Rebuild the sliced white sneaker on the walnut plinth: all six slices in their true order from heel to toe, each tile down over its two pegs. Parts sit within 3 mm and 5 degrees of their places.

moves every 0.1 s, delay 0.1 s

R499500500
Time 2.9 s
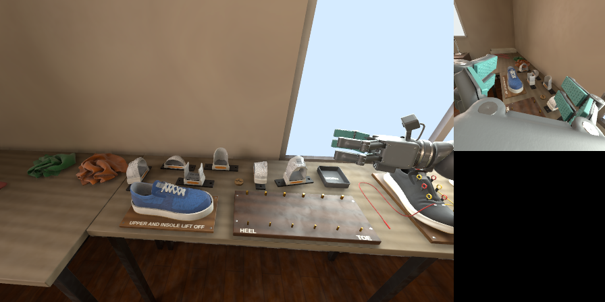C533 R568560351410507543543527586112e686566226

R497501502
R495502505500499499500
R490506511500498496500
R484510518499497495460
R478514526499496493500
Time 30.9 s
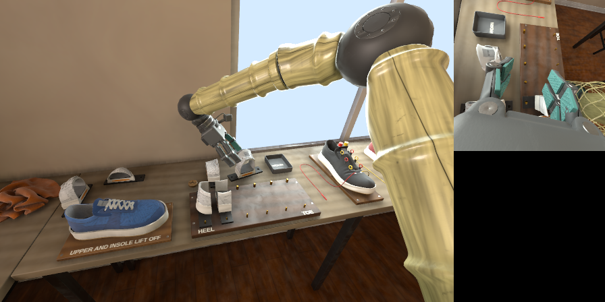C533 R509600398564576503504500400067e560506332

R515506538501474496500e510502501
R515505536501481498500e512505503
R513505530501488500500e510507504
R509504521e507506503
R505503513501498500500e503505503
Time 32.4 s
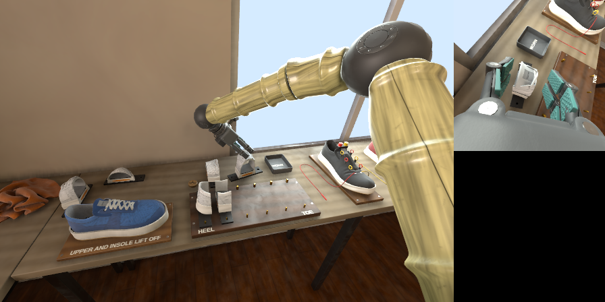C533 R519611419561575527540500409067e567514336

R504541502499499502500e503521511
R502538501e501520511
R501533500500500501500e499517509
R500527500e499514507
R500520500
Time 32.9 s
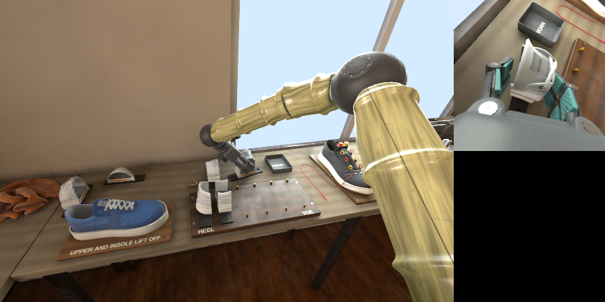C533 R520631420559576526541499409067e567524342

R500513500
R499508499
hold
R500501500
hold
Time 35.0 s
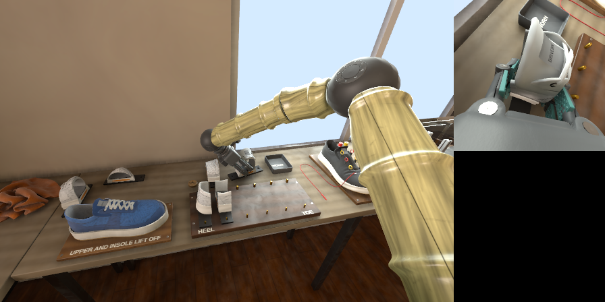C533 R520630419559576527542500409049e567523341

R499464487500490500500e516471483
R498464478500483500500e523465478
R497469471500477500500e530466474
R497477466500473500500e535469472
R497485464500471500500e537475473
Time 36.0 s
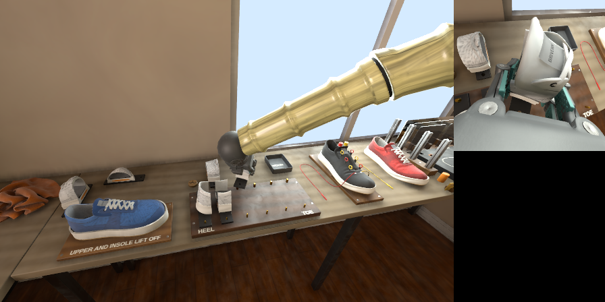C533 R516610386514576564598499480049e602499315

R497505467500474500500e538505483
R497510472499478500500e532509488
R498518479499483500500
R499523486499488501500
R499523493500494500500
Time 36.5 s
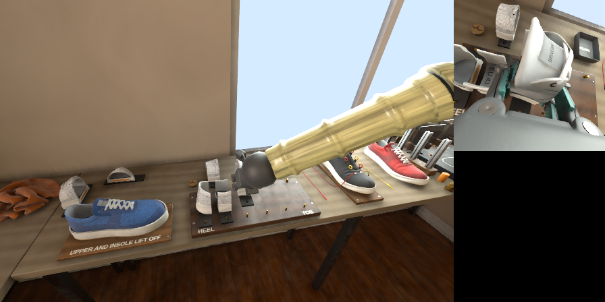C533 R515617371488576564598500518049e617504311

R500520498
R500515500500500500500e501512510
R500508500e503509506
R500503500
hold
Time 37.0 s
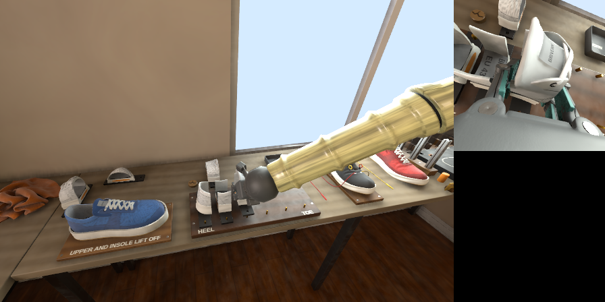C533 R515624371488576564598500520049e617509315

hold
hold
R500500500
R500502500
R500504500
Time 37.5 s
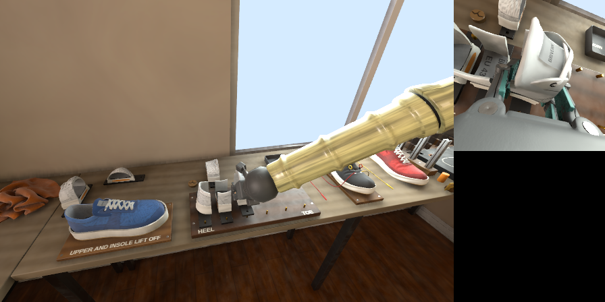C533 R515625371488576564598499520049e617509315

R500505500
R500505500
R500505500
R500506500
R500506500
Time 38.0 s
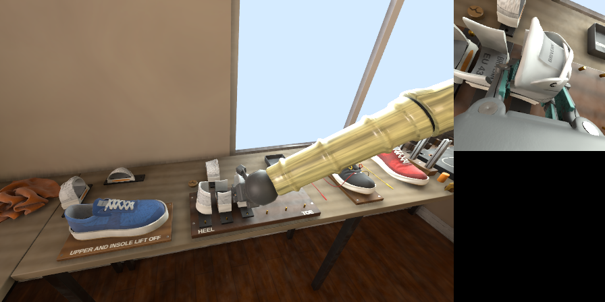C533 R515628371488576564598499520049e617511317

R500505500
R500505500
R499505499
hold
hold
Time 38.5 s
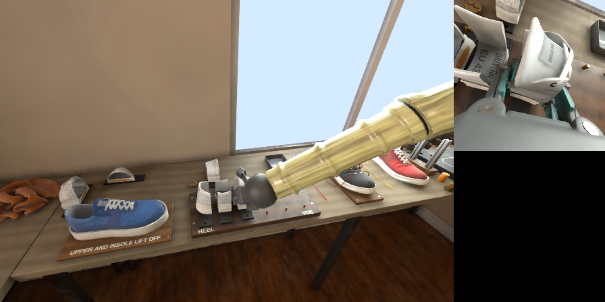C533 R515630371488576564598500520049e616513318

R500500500500500500510
R501499501500500500505
hold
hold
hold
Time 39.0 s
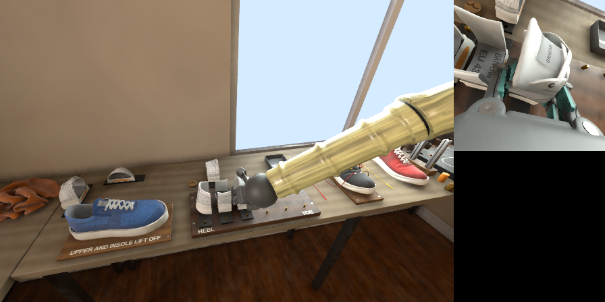C533 R516630371488576564598500519054e617513318

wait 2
R500497500
R500494500
R500488499e503494493
R499483499
R500477500
R500471500
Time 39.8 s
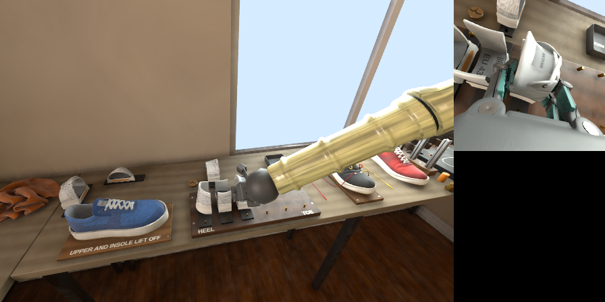C533 R515624371488576564598500520054e617507313

R499465500e503477478
R499460500e504477475
R500456500e504474472
R500455500e503475471
R499462500e503481476
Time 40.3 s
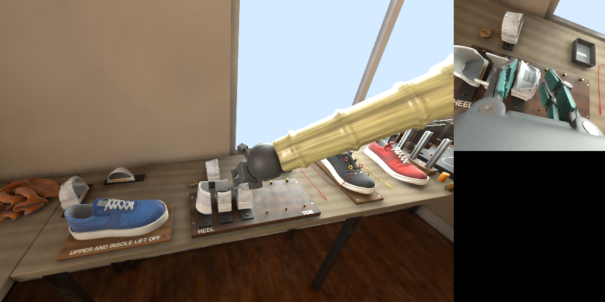C533 R516602371488576564598499520054e619494299

R499470501e502487482
R500480501
R500488500
R499494500
hold
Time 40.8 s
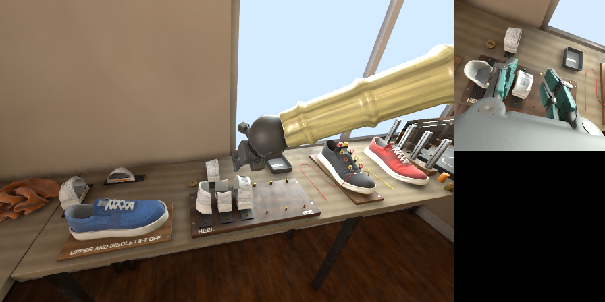C533 R516590371488576564598499520054e620489293

hold
hold
B500500503
B500500511
B500500524
B500500537
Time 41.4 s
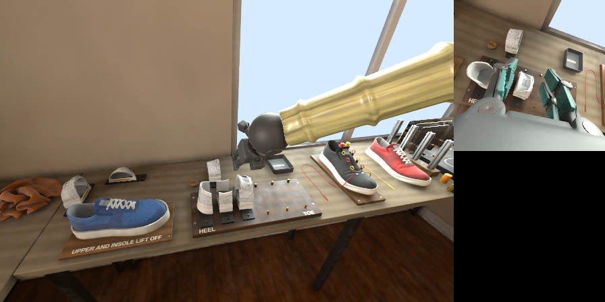C533 R515590371488576564598500520054e619489294

R498501500 B500500548
R498500500 B500500557
B500500564
B500500570
R499500500 B500500574
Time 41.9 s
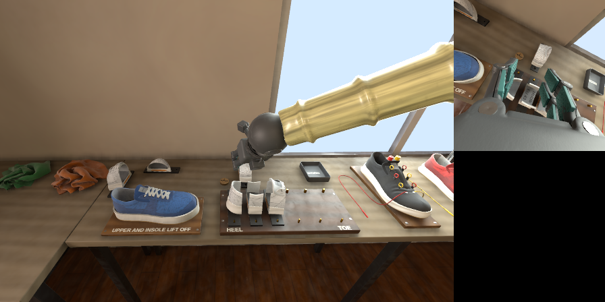C533 R515590371488576564598499519054e617489296

B500500574
R499500500 B500500573
B500500570
B500500564
B500500556
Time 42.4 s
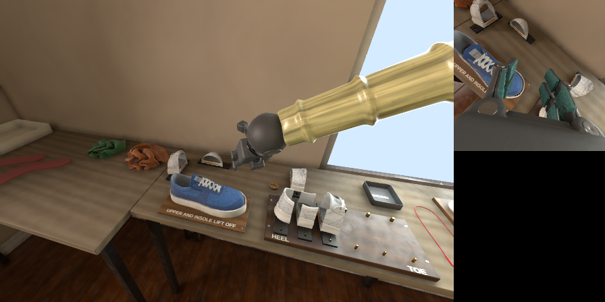C533 R515590371488576564598499519054e617489296

B500500546
B500500535
R501499499 B500500524
B500500511
R502500499
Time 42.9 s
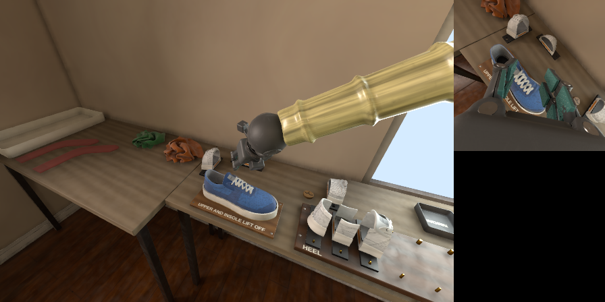C533 R515590371488576564598499519054e620489293

hold
hold
hold
R498500502500501500500
R497501505500502500500
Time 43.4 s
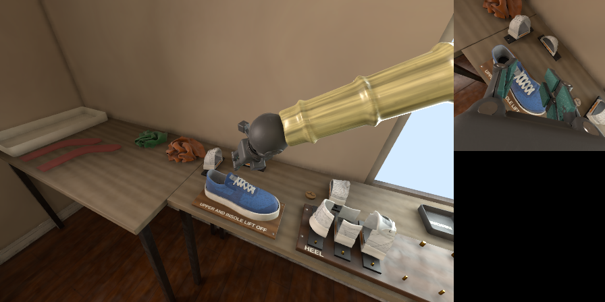C533 R515590371488576564598499519054e619489293

R494503510500503500500
R491504515500504500500
R488506520501506500500
R486507524501508500514e472502523
R482509530501510500500e466504528
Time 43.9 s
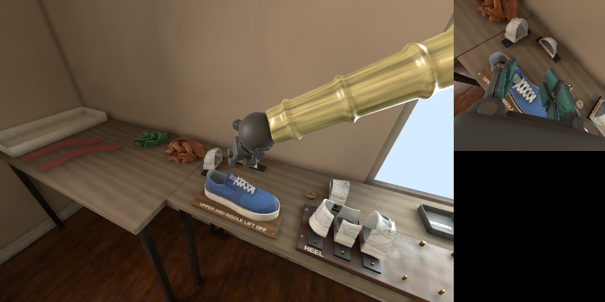C533 R511592379493576565599499511054e608489301

R480510535501511500500e460506529
R477511538501512500500e456507530
R476511539501512500500e454510530
R476511540502512500500e453512529
R477511540502513500500e453515527
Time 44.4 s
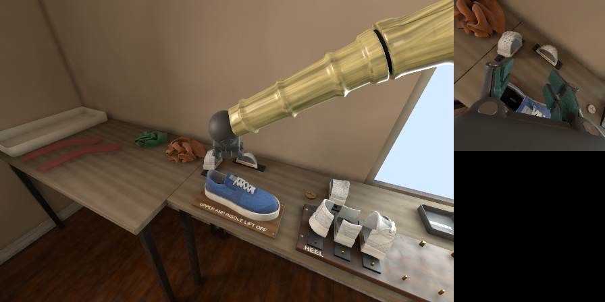C533 R499598400508575566599499488068e585494318

R477511540502513500500e453517526
R477511540502513499500e454520525
R477510539502512499500e456522523
R479510536501511500500e459523520
R483509530501510500500e465521516
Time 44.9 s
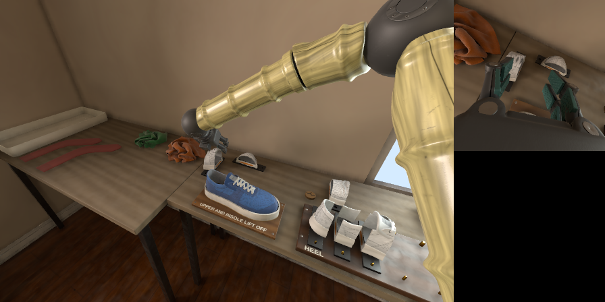C533 R487604422525574563594499465068e560505331

R486507524502508500500e472518512
R491504517502505500500
R495502510501503500500
R498500504
hold
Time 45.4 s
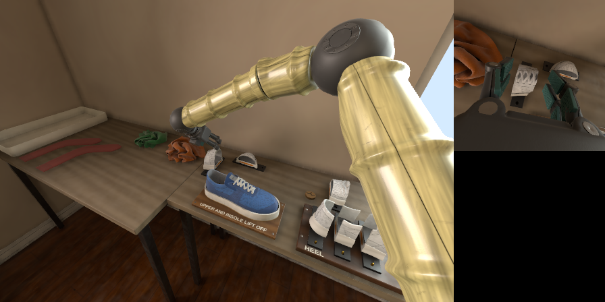C533 R481607432532573561589500454068e551511335

hold
R501504500
R501509501502500499500
R501517502503499498500
R501524502504499498500e493510506
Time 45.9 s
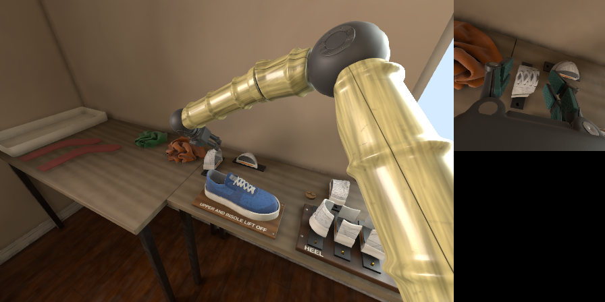C533 R481610432532571562589500454068e549512336

R502531502504500498500e492515508
R502534502504500498500e489516508
R500533501503499499500e490516508
R499528500502499499500e492515507
R501523500
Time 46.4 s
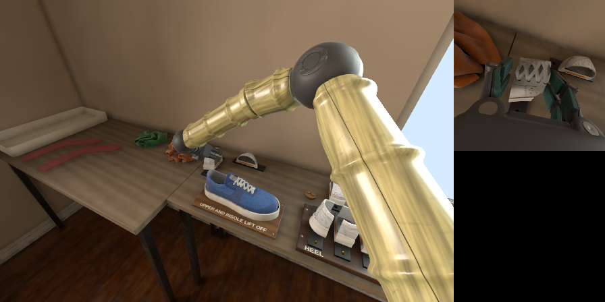C533 R482627433534566567589500455068e544521340

R501518500501500500500
R500511500
R499506499
R500503499
hold
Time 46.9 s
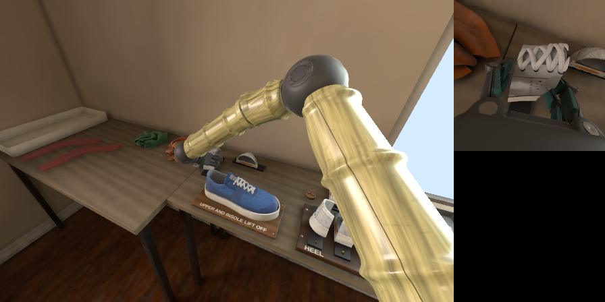C533 R482635433534565568589500455068e542524341

R500500500
hold
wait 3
R499499500
hold
hold
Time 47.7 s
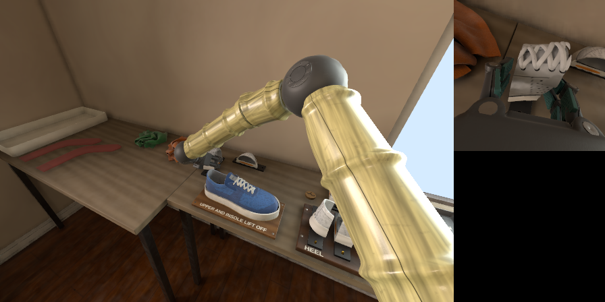C533 R482635433534565568589500455068e542524341

hold
R500500500500500500460
R500500499500500500460
R500500499500500500460
R500500500500500500460
R500500500500500500490
R500500500500500500490
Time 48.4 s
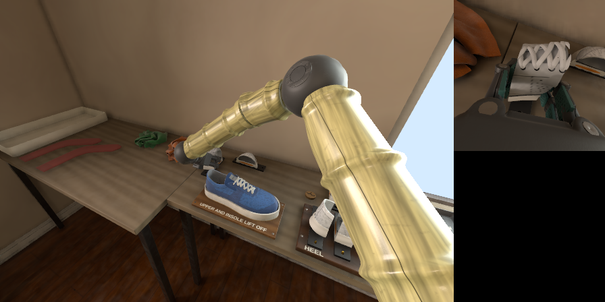C533 R482635433534565568589500455050e542524341

R500500500500500500490
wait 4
R500495500
R500488500e504495498
R500476500e506489495
R500466499e507482492
R501457498500501500500e508477489
R504454496500503500500e508476487
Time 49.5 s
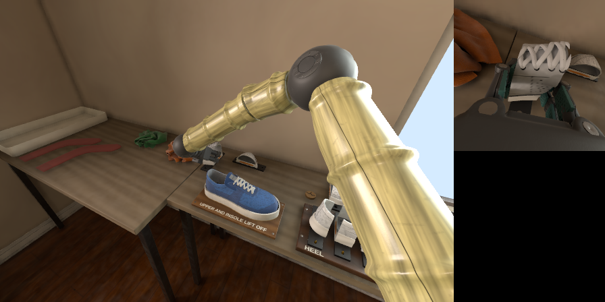C533 R482623433534565568589500455050e545516338

R513454490500508500500e508474485
R523457483500514500500e508473484
R533462477500520500500e509475484
R538469473500523499500e508479486
R541475471500525499500e508482487
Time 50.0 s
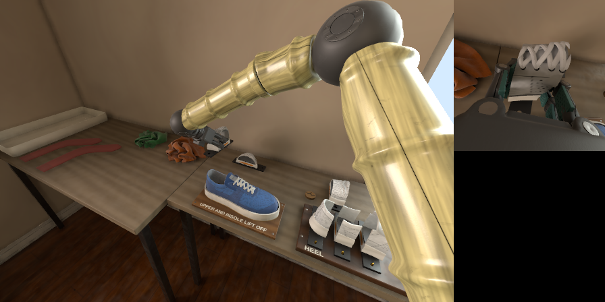C533 R494600424549566558576501435050e551502329

R542479470499526499500e509485488
R542482469499527499500e511487490
R542484469500527499500e513488491
R543486469500527499500e515489491
R543487468500527499500e517491491
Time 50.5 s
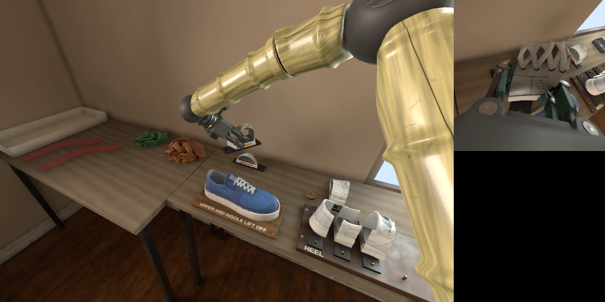C533 R517590408570565528537501407050e559494323

R543489468500527500500e520492491
R544490468499527500500e518490489
R544490468499527499500e507483484
R543491468500527499500e508483483
R541491468500527499500e508484482
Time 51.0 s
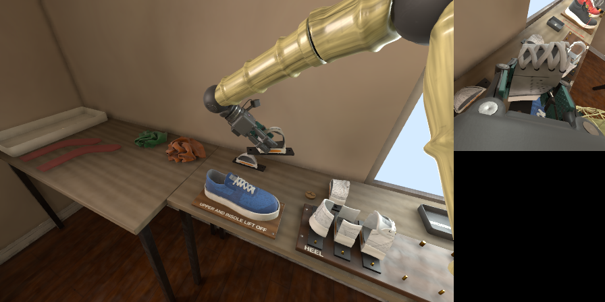C533 R541584390575565491487500401050e567487315

R543492468499527500500e507484481
R543493468500528500500e516487483
R542493468500527499500e526492486
R544495469499527499500e531495486
R544496469500527500500e533495484
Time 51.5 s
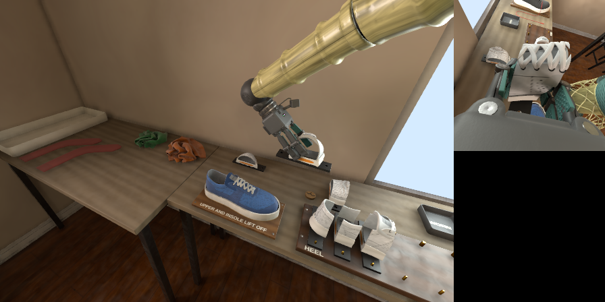C533 R564580372561565455441500419050e579480305

R543496468500527500500e534495482
R542497468499527499500e534496482
R542499469499527499500e534497481
R542502469500527500500e535498478
R543503468500527499500e536499476
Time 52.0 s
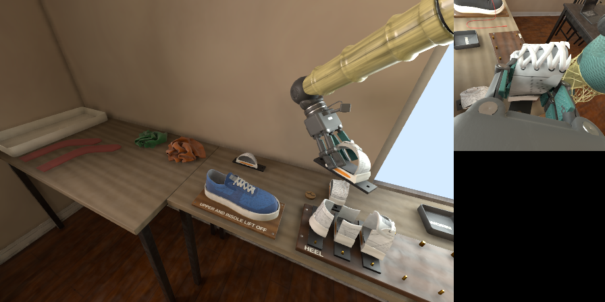C533 R588579355531566431409500459050e598478293

R543505469500526499500e536501475
R542508470500526500500e536502475
R541512470500526500500e535504475
R540516471500525499500e534506476
R539522472500524500500
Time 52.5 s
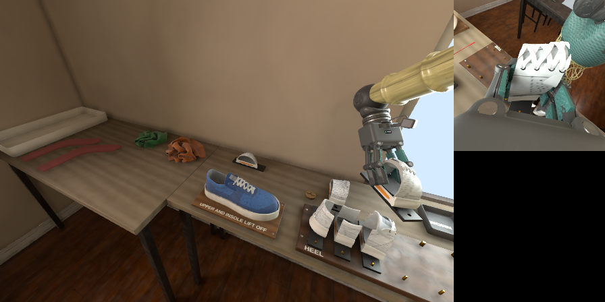C533 R611583338493566425400500509050e618479279

R535531475500521500500
R530540478499518499500
R520545486500513499500e525519501
R511547492500507500500e521521509
R505544496500503500500e514520515
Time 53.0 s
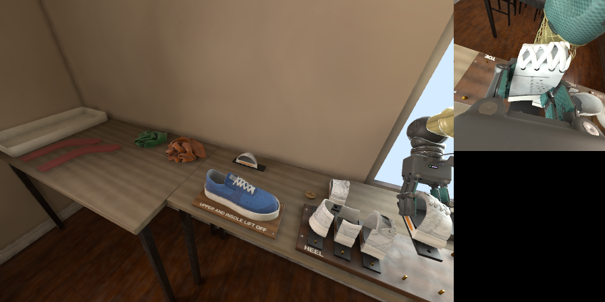C533 R626604326468566432409500542050e633489277

R501537499e509517515
R499528500501500499500e506514513
R499522500
R499515500
R500508500
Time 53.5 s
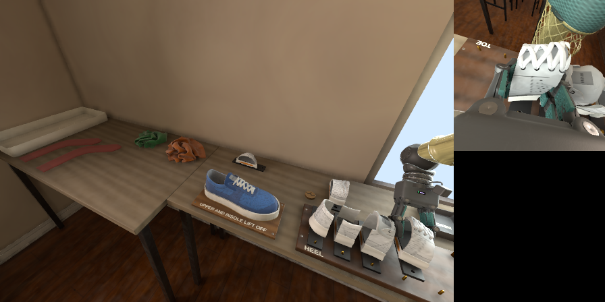C533 R627622326467566432410501544050e636496284

R499503500
hold
hold
hold
hold
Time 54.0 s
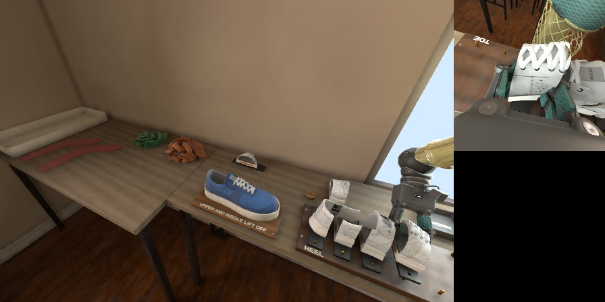C533 R627623326467566432410501544050e637497284

R501501501
R501503501500500501500
R501505501
R500505501
R499505500
R499505500
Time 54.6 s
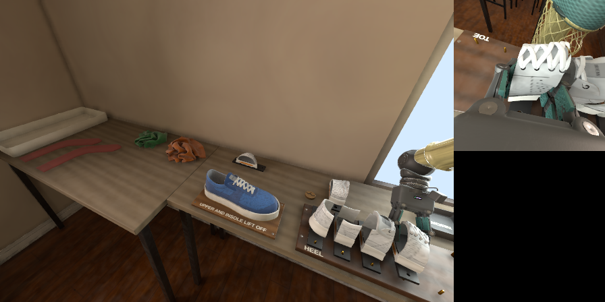C533 R628626326467566432410500544050e637499286

R500505500
R500505500
R500504500
R499504500
R499504500
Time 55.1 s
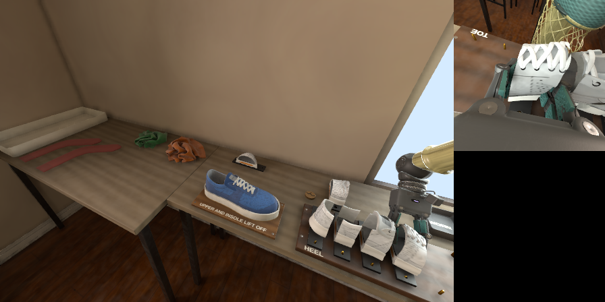C533 R628629326467566432410500544050e638500287

hold
hold
R500500500500500500510
R500500500500500500505
hold
